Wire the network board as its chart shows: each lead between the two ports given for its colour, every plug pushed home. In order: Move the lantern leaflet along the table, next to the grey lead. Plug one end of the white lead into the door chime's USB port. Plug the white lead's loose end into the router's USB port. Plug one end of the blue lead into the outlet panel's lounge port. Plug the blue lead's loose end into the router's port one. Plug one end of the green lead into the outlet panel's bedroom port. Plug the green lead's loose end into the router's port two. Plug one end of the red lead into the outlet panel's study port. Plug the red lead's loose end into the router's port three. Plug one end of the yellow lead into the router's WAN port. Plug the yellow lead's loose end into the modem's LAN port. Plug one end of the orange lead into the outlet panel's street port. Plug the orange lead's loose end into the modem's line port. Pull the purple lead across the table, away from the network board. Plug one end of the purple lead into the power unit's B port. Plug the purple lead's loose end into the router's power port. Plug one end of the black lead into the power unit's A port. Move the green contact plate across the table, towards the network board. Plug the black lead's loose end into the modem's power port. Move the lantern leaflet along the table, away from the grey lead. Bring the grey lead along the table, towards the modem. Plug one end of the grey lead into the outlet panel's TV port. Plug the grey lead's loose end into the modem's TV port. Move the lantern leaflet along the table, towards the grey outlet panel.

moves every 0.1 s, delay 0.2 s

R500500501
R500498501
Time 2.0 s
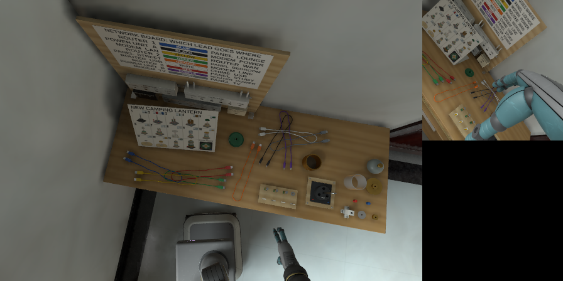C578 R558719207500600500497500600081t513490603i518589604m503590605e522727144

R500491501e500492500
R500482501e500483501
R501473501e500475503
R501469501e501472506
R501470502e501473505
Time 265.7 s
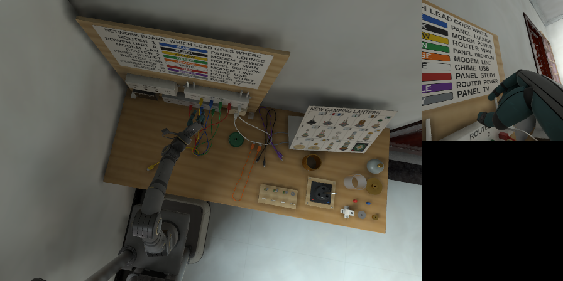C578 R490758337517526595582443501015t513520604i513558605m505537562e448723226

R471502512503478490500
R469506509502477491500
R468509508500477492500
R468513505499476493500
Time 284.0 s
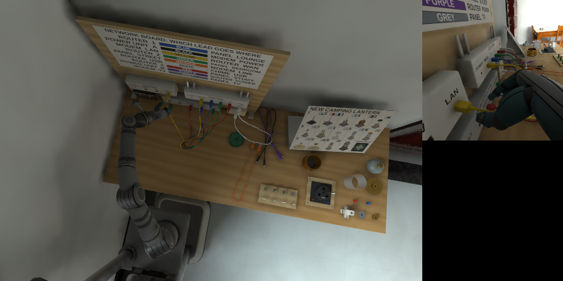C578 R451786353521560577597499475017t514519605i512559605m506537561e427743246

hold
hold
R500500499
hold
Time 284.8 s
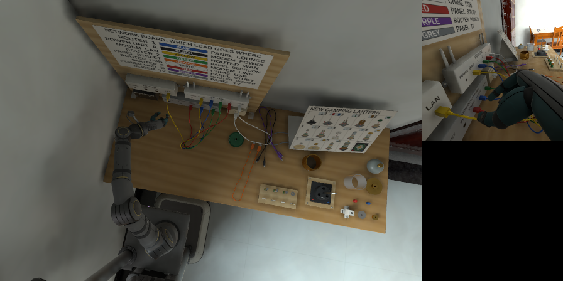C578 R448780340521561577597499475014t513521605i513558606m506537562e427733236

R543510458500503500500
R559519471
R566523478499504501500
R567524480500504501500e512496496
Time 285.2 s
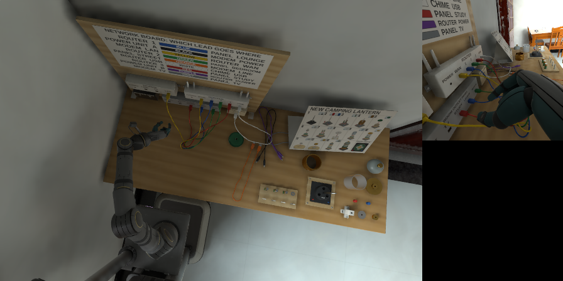C578 R454780327521560577597499474014t513521605i513558606m506537562e432725225

R567524481500504501500
R566524481500504500500
R567524481500504500500
R567524481500504500500
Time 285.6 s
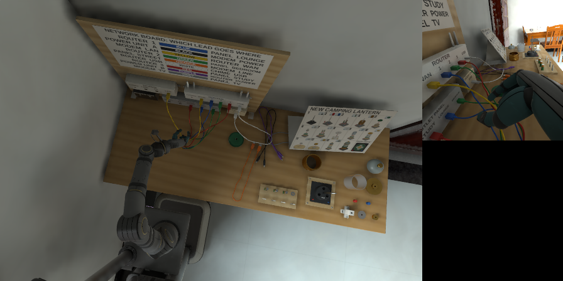C578 R475788320524560576595500470014t513521605i513558606m506537562e437723223

R567524481500503500500
R566524481500503500500
R566524481500503500500
R566524482500504500500e507515527
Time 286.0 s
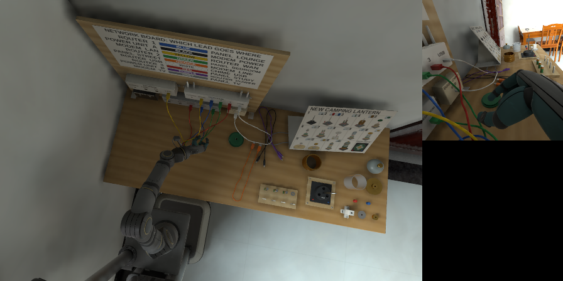C578 R498796314527560575594500466014t513521605i513558606m506537562e440724226

R567524482500504500500
R567524482500504500500
R567524481500503501500
R566524481500503500500
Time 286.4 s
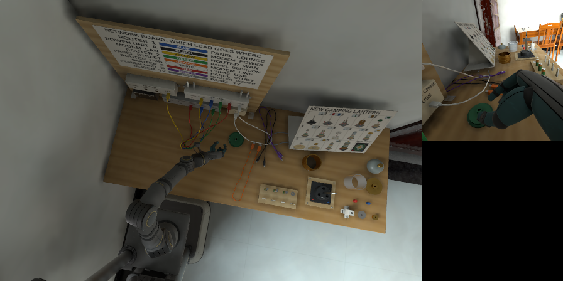C578 R519804308530560574593500462014t513521605i513558606m506537562e443729234

R565523481500503500500
R562522483500503500500
R556519485501503500500
R538513490
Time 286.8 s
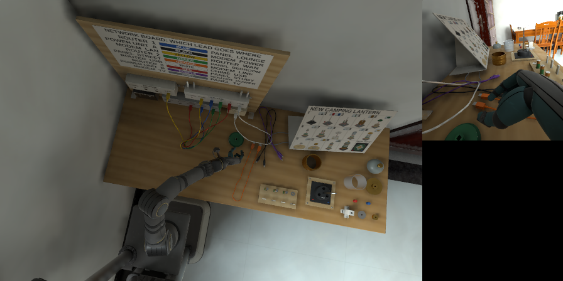C578 R541812301533561573591500459014t513521605i513558606m506537562e453735243

R520506495
hold
R501500500500500500500
hold
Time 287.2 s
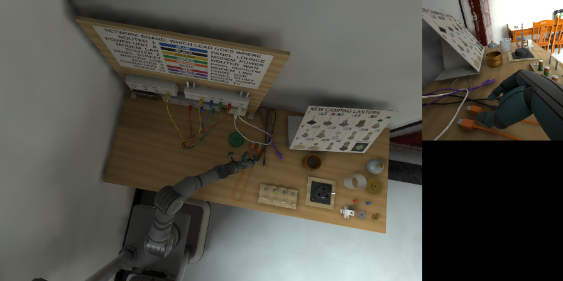C578 R556818297535560572590500456014t513521605i513558606m506537562e465740244

hold
R504510510500499500500
R509522519
R513532527500498500500
R514534529500498500500
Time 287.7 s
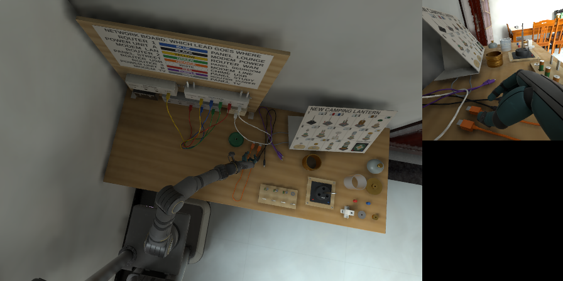C578 R557819298534560572590500457014t513521605i513558606m506537562e465740245

R512533526500497500500
R510531522
R506526515
R504520509
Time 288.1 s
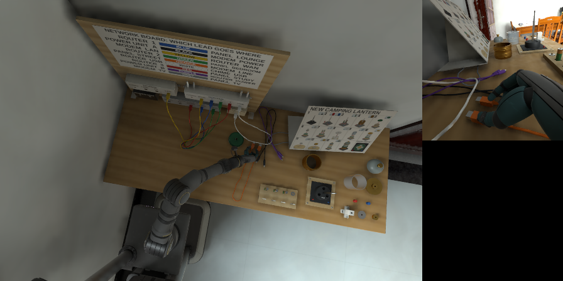C578 R561830307532560573591500459014t513521605i513558606m506537562e470752251

R502512504
hold
R500503500
hold
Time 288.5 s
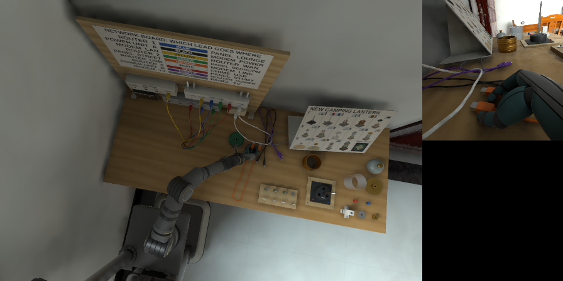C578 R563836310532560573592500460013t513521605i513556605m506537562e472759254

hold
R499496500i500501500
R498494500
R498494501
R498499501
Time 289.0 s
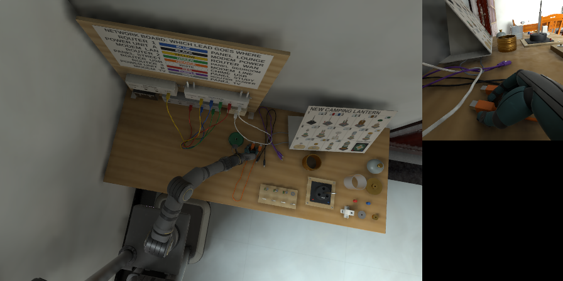C578 R563837310532560573592500460014t513521605i513557605m506537562e472760254

R499503501
R499505500
hold
hold
